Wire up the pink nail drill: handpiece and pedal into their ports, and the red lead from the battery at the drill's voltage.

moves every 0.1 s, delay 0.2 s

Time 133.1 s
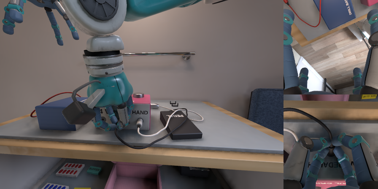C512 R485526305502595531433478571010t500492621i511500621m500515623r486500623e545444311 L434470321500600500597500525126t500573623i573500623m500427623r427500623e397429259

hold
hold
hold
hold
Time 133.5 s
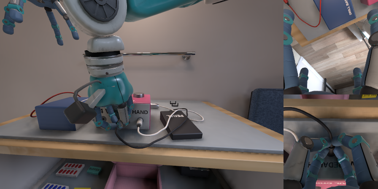C512 R485526305502595532433478571010t500492621i510500621m500515624r486500623e545444311 L434470321500600499597500525126t500573623i573500623m500427623r427500623e397429259

hold
R500498499
R500498497
hold
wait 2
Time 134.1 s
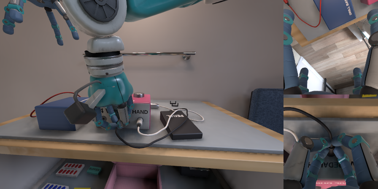C512 R485526305502595532433477571009t500493621i510500621m500516624r486500623e545444310 L434470321500600499597501525126t500573623i573500623m500427623r427500623e397429259

R500498499t500509494i484500490m500477486r521500487 L509499499500500496500
R500497499t500499498i495500496m500489493r509500493 L518500501501500491500
Rt500487501i509500501m500504498r494500499 L528500502501499485500
R500496498t500483502i514500502m500509499r489500500 L536499502501498481500
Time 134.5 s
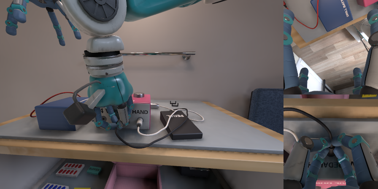C512 R485526305502595532433478571010t500492621i511500621m500516623r486500623e545444310 L438471321506600500597494525126t500573623i573500623m500427623r427500623e397430260

R500490496t500484503i515500503m500511501r488500501 L540496502500498478500
R501486494t500493501i509500502m500508501r492500501 L543493502499497476500
R505486492500501500500m500503501r497500501 L543489503499495476500
R512487491499501500500 L541485502498494476500
